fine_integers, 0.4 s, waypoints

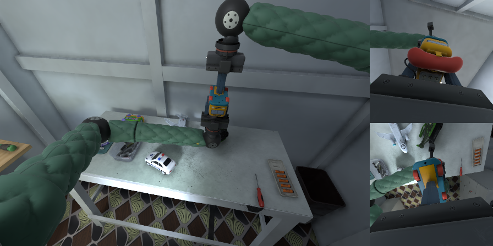R 648 -28 443, 1 1 -100, 1 -100 -1, 0. L 651 -28 397, 0 0 100, -1 100 0, 57. Base. Head 9 39. Camera 149 13 689, 76 13 -64, 16 -99 0
64779,-2837,44253,-31289,-94,-212,0,65087,-2760,39702,8,-27,52,5731,0,0,0,1645,6808

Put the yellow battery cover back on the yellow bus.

65384,-2843,44194,-31292,-102,-222,0,65085,-2751,39769,5,-28,51,4742,-7,-1,-2,1649,6802
